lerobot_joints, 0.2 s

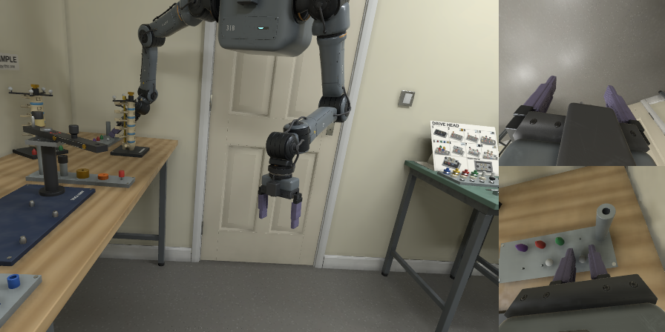R joints 0 76 -102 63 36 -24 -35, 100 -781 856, 42 -53 -74, -78 -63 0, 27. L joints -26 7 0 106 -1 -80 1, 272 301 841, 0 11 -99, -5 -99 -11, 94. Torso joints 615. Base. Camera 960 623 1213, -81 -51 -29, -56 82 11
{"right_j1.pos": -0.3, "right_j2.pos": 75.7, "right_j3.pos": -102.4, "right_j4.pos": 63.1, "right_j5.pos": 36.1, "right_j6.pos": -23.5, "right_j7.pos": -35.5, "right_grip.pos": 29, "left_j1.pos": -25.9, "left_j2.pos": 6.8, "left_j3.pos": 0.4, "left_j4.pos": 106.0, "left_j5.pos": -1.4, "left_j6.pos": -80.1, "left_j7.pos": 1.0, "left_grip.pos": 100, "t1.pos": 615.3, "forward.pos": 0.0, "left.pos": 0.0, "turn_left.pos": 0.0}

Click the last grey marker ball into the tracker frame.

{"right_j1.pos": -0.4, "right_j2.pos": 75.3, "right_j3.pos": -102.3, "right_j4.pos": 62.6, "right_j5.pos": 36.0, "right_j6.pos": -23.5, "right_j7.pos": -35.3, "right_grip.pos": 29, "left_j1.pos": -25.9, "left_j2.pos": 6.8, "left_j3.pos": 0.5, "left_j4.pos": 106.0, "left_j5.pos": -1.4, "left_j6.pos": -80.1, "left_j7.pos": 1.0, "left_grip.pos": 100, "t1.pos": 615.3, "forward.pos": -0.1, "left.pos": -0.1, "turn_left.pos": 0.0}
